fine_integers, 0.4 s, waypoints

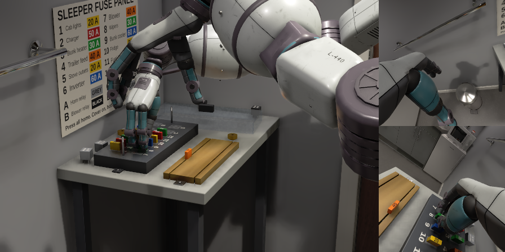R 737 -382 874, 6 7 -100, 39 92 9, 2, tips 22 49 151, 34 71 154, 10 71 153. L 677 6 1100, 0 0 -100, -100 0 0, 119, tips 21 13 152, 30 -130 154, 6 -130 154. Base. Camera 625 1117 1408, 0 -95 -31, -100 1 -1
73682,-38206,87357,6222,30339,1273,151,2162,4865,15118,3367,7061,15359,966,7051,15319,67717,596,109980,22210,-22211,22,11900,2135,1348,15195,2995,-12956,15361,581,-13007,15449,0,0,0

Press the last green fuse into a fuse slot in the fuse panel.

73672,-38212,86641,6218,30418,1360,0,2447,7267,14165,3137,5870,14951,781,5858,14775,68111,458,109996,22215,-22215,1,11900,2134,1347,15195,2996,-12955,15362,581,-13005,15449,7,7,2
